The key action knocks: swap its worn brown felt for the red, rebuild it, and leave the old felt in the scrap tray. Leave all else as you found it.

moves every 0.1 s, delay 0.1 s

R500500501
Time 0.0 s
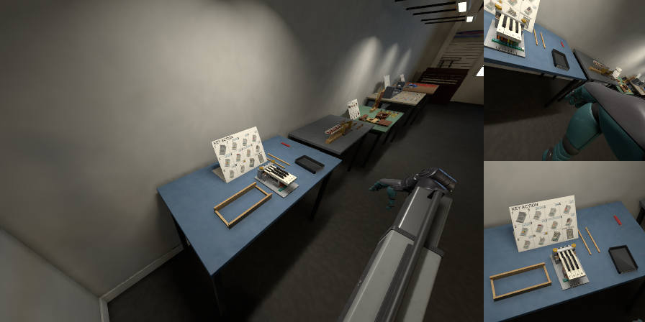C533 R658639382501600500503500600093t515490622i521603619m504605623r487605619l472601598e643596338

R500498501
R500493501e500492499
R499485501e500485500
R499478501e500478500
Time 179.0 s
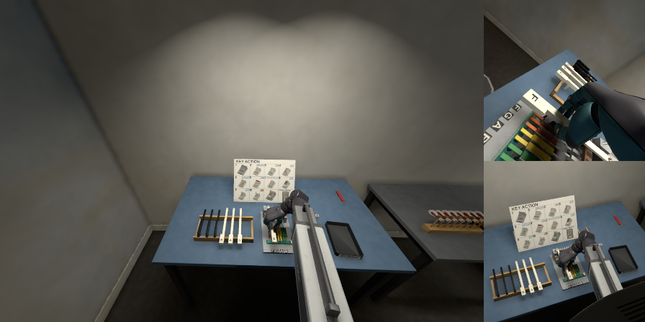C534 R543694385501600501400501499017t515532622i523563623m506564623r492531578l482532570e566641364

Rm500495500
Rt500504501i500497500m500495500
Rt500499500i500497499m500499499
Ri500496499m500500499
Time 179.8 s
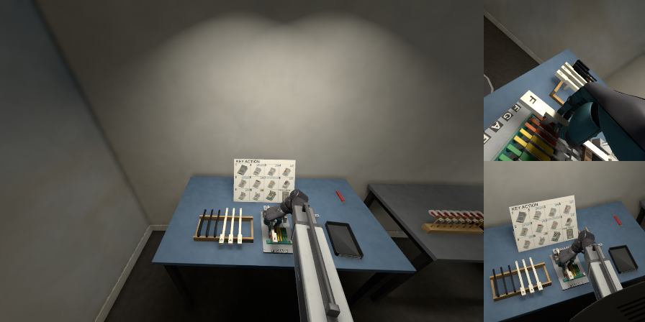C534 R542694385501600501400501499012t515533622i523559622m506559623r492531578l482532570e566641365

Rt501512496i499496499m499493497l502499499
Rt501510497m499492497r500499497l502499499
Rl502499499
Rl501499499
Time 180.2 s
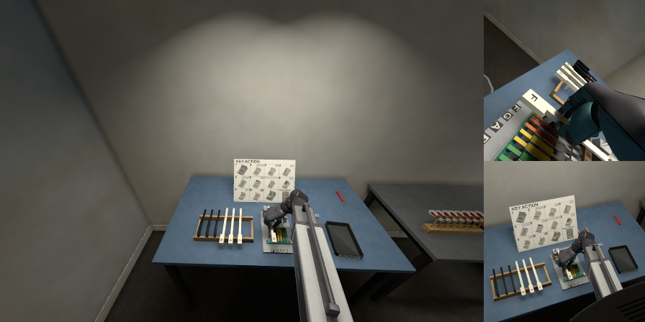C534 R542694385501600501400501499009t515536621i523561622m506559623r492530576l483531568e566641365

Rl501499499
Rl501499500
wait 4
R500494501
R500488501
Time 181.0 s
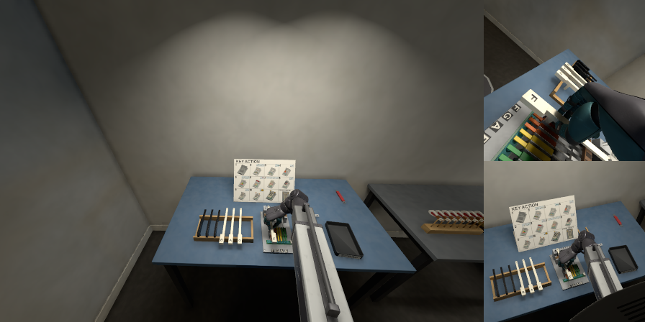C534 R542694385501600501400501499009t515536622i523560622m506559623r492530575l484529566e566641365

R500484501
R501483500
R501485500
R501489501
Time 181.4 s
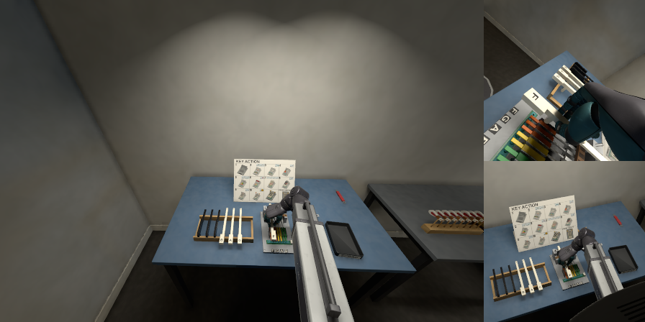C534 R542688385501600501400501499009t515536622i523561622m506559623r492530575l484529566e566636364

R500494501
hold
hold
hold
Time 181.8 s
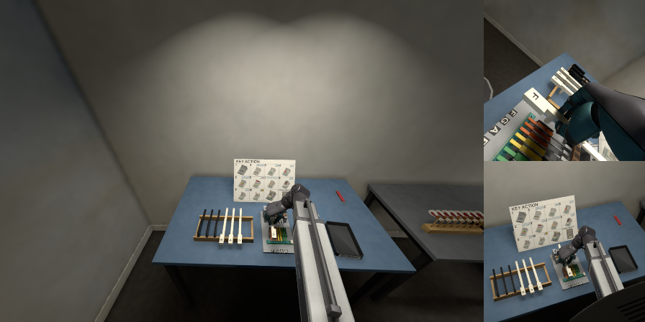C534 R542685385501600501400501499009t515536622i523561622m506559623r492530575l484529566e566634364

hold
R500491501
R497483501
R482484502500499500500
R464491504499498500500
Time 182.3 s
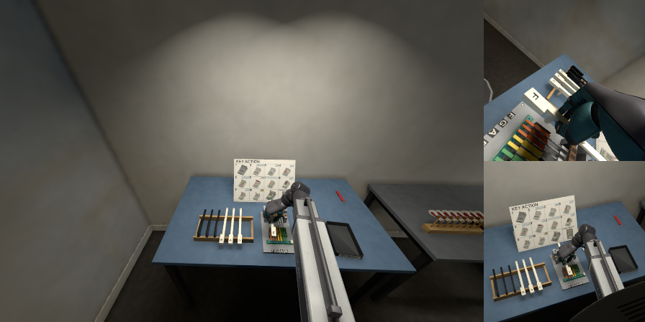C534 R541681385501600501400501499009t515536622i523561622m506559623r492530575l484529566e565631364

R452496506499497500500
R447500506500497501500
R449508505500497501500
R456518505500497501500
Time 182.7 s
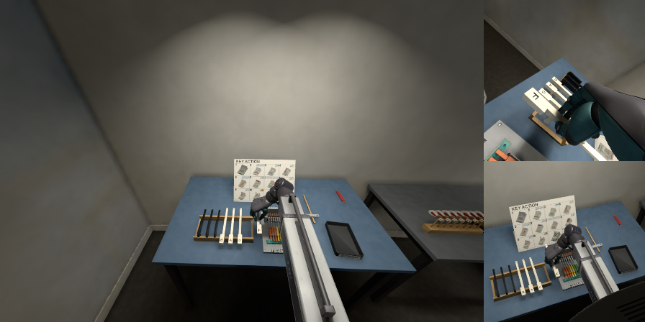C534 R520680387501600500400501495009t515536622i523561622m506559623r492530575l484529566e550629367

R473528503
R489534501
R499528501
R501518501500500500500
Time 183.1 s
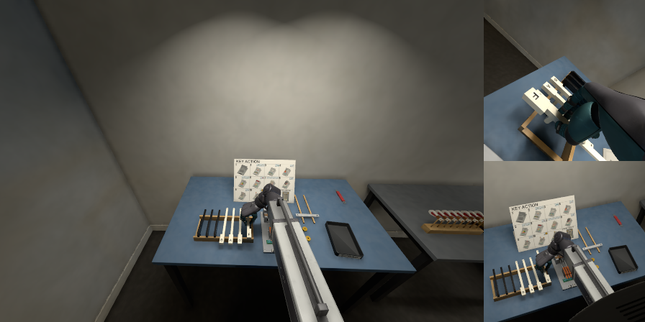C534 R509691384500600500400500492009t516536622i523561622m506559623r492530575l484529566e538637365

R502508500
R501503500
hold
hold
hold
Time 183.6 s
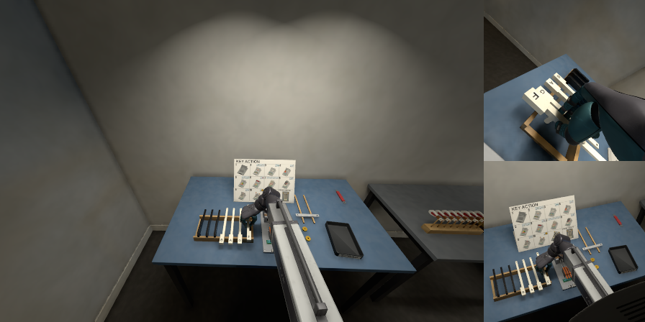C534 R511695388501600500400501492009t516536622i523561622m506559623r492530575l484529566e540642370

R501506501
R501513501
R501517501
R501518500500499500500
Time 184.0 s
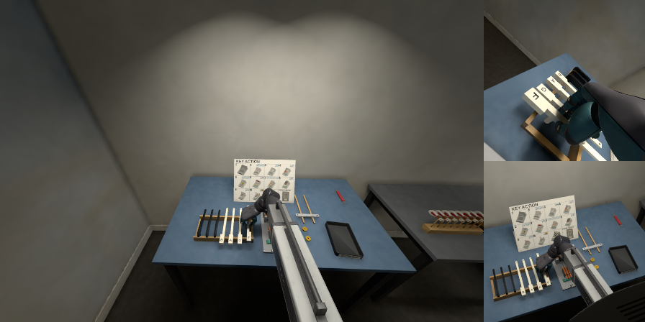C534 R511698388501600500400501493009t516536622i523561622m506559623r492530575l484529566e540644370

R501515500
R501510501
hold
R501501500
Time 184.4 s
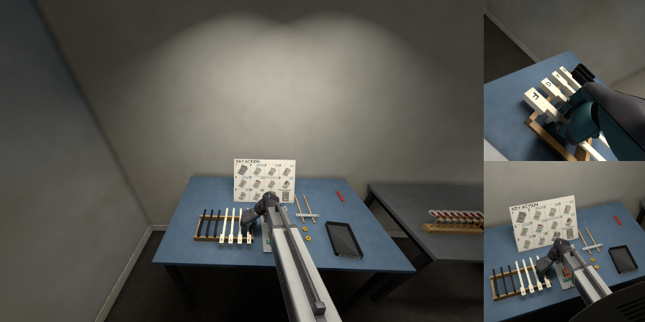C534 R511704388501600500400501492009t516536622i523561622m506559623r492530575l484529566e540649370

R501500500
hold
Rt500507498i500497500m500495498l500500501
Rt500503499i500499500m500498499
R501501501t500499500i500501500m500501500r501500500l501500500
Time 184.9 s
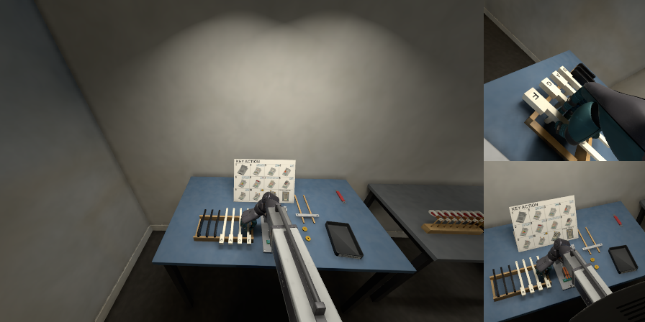C534 R511704388501600500400501492009t515536622i523561623m506559623r492530575l483529566e540649370

Rr501500500l501500500
Rt500499500i500501500m500501500r499500500
Rt500499500i500501500m500501500r499500500
Rt500498500i500502500m500502500
hold
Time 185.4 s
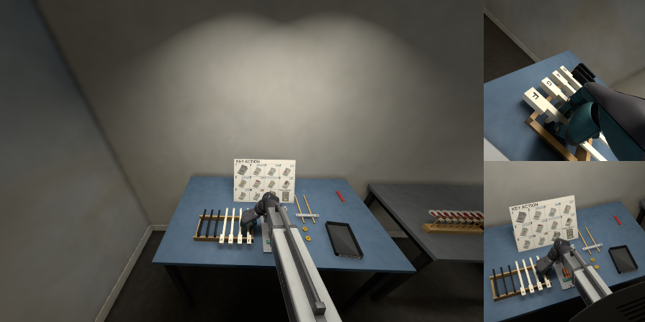C534 R511704388501600500400501492013t516534622i523562623m506561623r492530575l483529566e540650370

Rt500498500i500502500m500503500l500501501
R500498500r500501501l499502503
R500491500t500495500i501505500m500505500r500501502
R501481500t500492500i501509500m500508499l500502503
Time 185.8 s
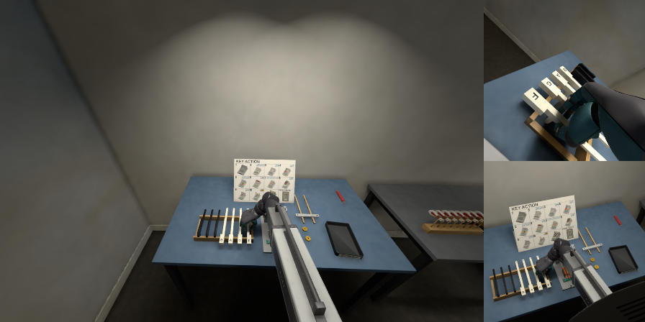C534 R511703388501600500400501492017t515532622i523565623m506564623r492531576l483530568e540649370

R501469501t500492500m500508499l500501501
R503461502500503500500m500505500l500501501
R513463507500514500500i500501500l500501501
R525471512500527500500i500499500
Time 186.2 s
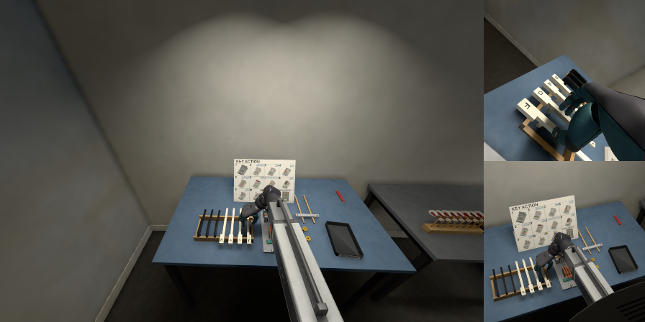C534 R511690389501600500400501495034t515524622i524573623m506572623r492531578l482531569e540639369

R534484517500538501500l500501501
R538495519500543500500
R540500520500545500500
R540501521501545500500
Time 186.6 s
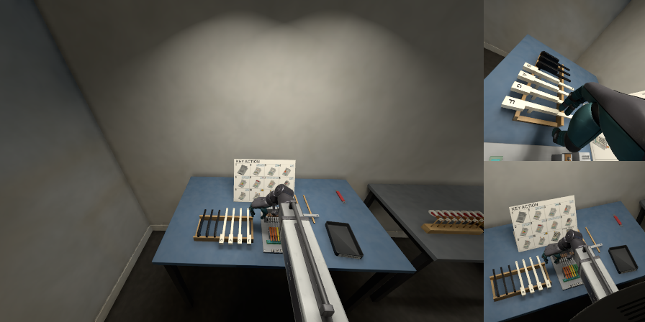C534 R525684395500600499412500548034t515523622i524572623m506572623r492531578l482532570e550633362

R540501521501546499500
R539500520501546499500
R539500520501545499500
R538502520501543499500
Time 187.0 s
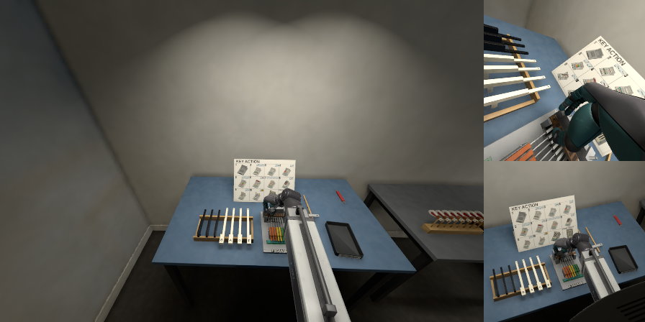C534 R542684404499600500460500592034t515523622i524572623m506572623r492531578l482532570e555633356

R529509516501534499500
R519517510501522498500
R509518505501511498500
R503515502500504499500
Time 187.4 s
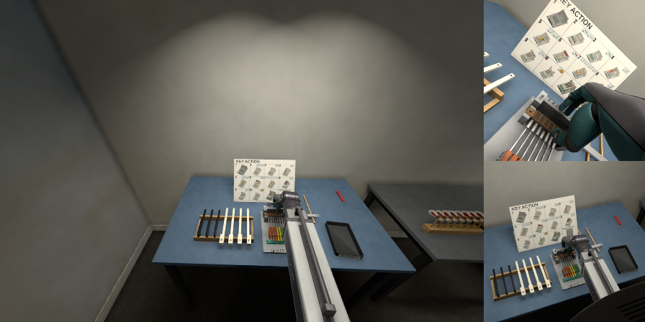C534 R553688409500600500502500600034t515523622i524572623m506572623r492531578l482532570e554635356

R501508501
hold
hold
R500501500
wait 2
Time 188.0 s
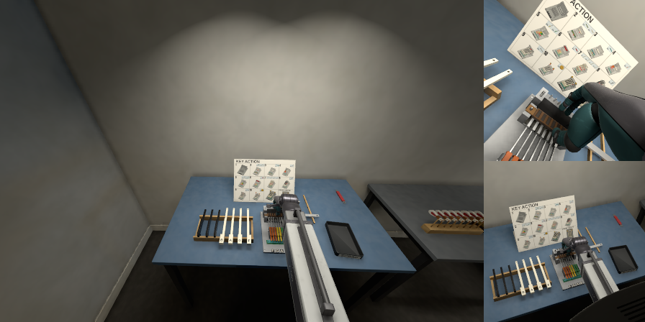C534 R553691409500600500503500600034t515523622i524572623m506572623r492531578l482532570e554639357

hold
R501506501
R501512501
R501516501
R500517501
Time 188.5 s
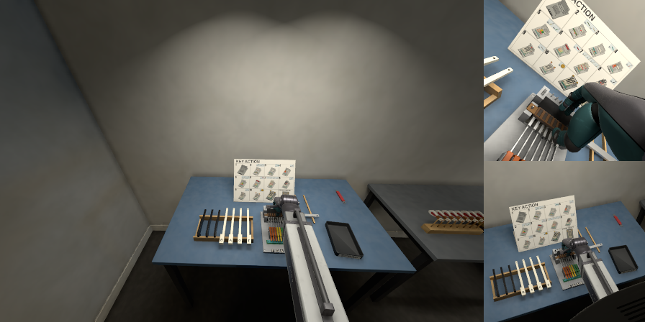C534 R553694409500600500503500600034t515523622i524572623m506572623r492531578l482532570e554641357

R500514501
R500509501
R501505500
Rm500502500
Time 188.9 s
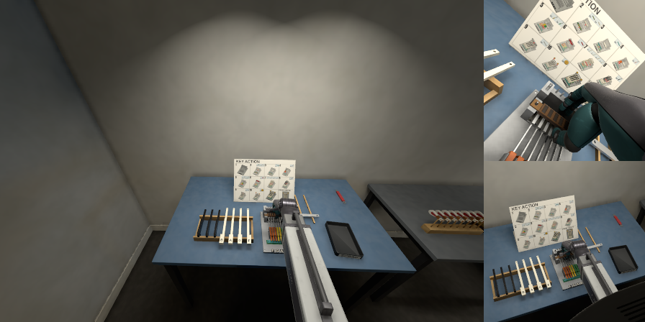C534 R552699409500600501503499600033t515523622i524572623m506571623r492531578l482532570e554645357

hold
Rm500503500
Rt500501500m500500501
Rt500505500i500496500m500497500
Rm500496500
Rt500505500m500495500
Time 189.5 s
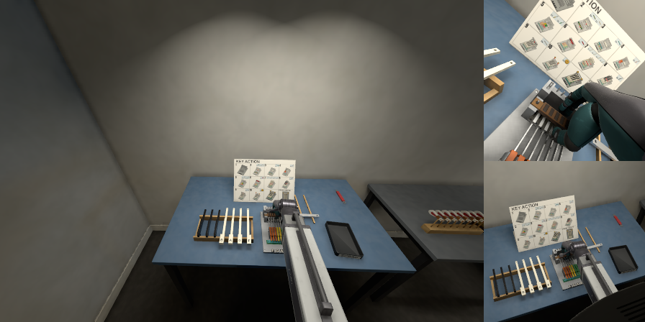C534 R553699409501600501503499600029t515526622i524570623m507569623r492531578l482532570e554645357

Rt500504500i500496500m500496500
Rt500504500m500496500
Rt500504500i500496500m500496500
Rt500499500i500496500m500496500
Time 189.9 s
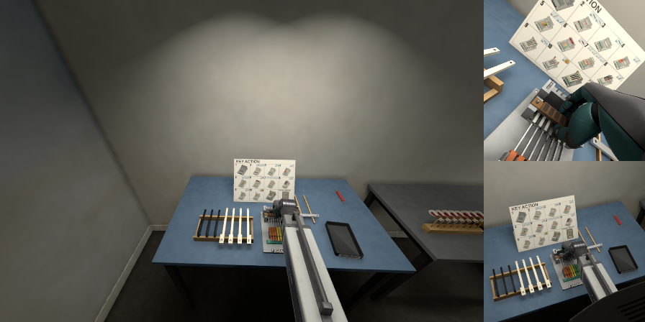C534 R553700409500600500503500600020t515530622i524566623m507564623r492531578l482532570e554646357

Ri500496500m499500500
Ri500496500
Ri500496499m500501500
Rt500503500i499499500m500499500
Rt500508498i499497499m500496499r500500498l501500499
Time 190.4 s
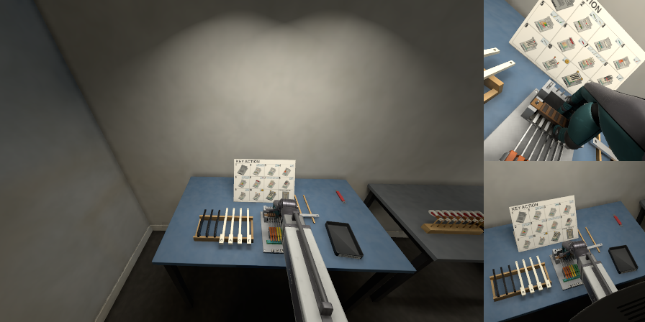C534 R553700409500600500503500600019t515528622i524561623m506563623r492531578l482532570e554645357

Rt501512496i499495499m500494498r500499496l501499496
Rt501513496i499493499m500494498l502499496
Rr500499496l502499496
Rm499494498r500499496l502500496
Rr500499496l501499496
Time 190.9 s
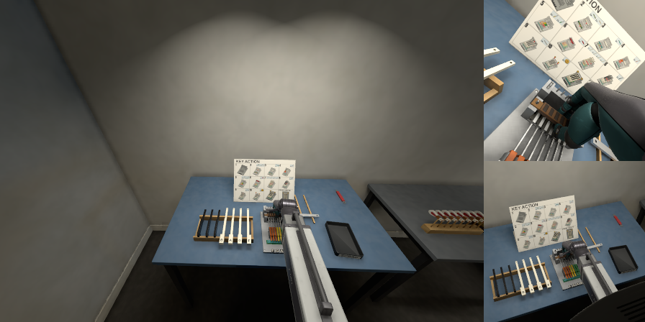C534 R553700409500600500503500600015t515531622i524561623m507561623r492530574l483531566e554646357

Rr500499496l501499496
Rm500495498r500499496l501499501
hold
Rl501500502
Rl501500502
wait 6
R501493501
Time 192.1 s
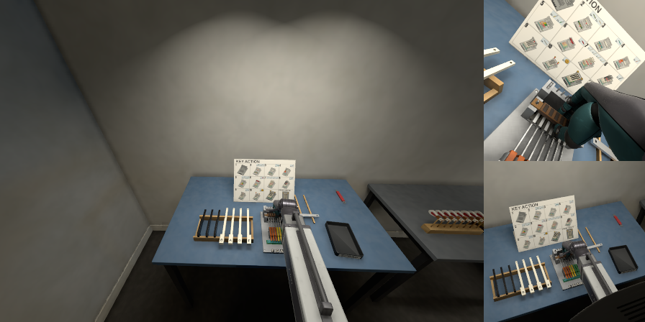C534 R553700409500600500503500600015t515531622i524560622m506561623r492529571l484530562e554646357

R501486501
R500484500
R500486501
R500492501
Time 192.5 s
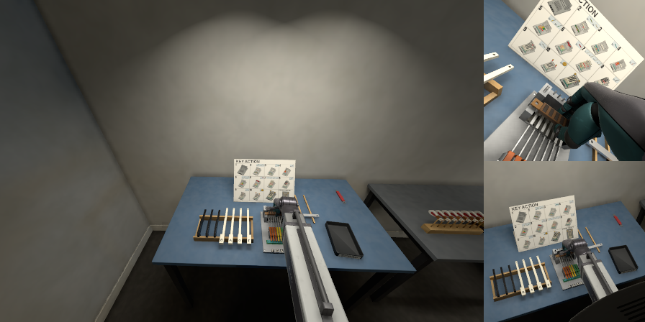C534 R553695409500600500503500600015t515531622i524560622m506561623r492529571l484530562e554642357

R501497501
hold
hold
hold
R500490500
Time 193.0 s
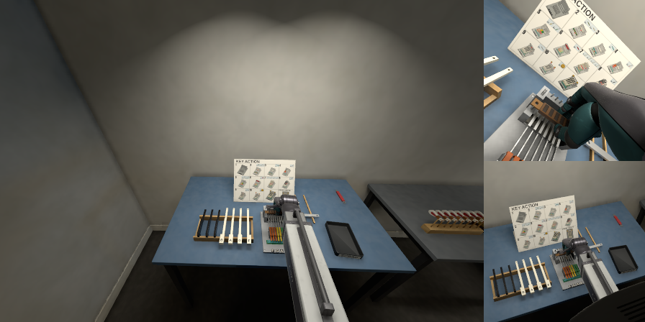C534 R553693409500600500503500600015t515531622i524560622m506561623r492529571l484530562e554640357

R502481500
R513478497500504500500
R526481492500510500500
R539489488500515500500
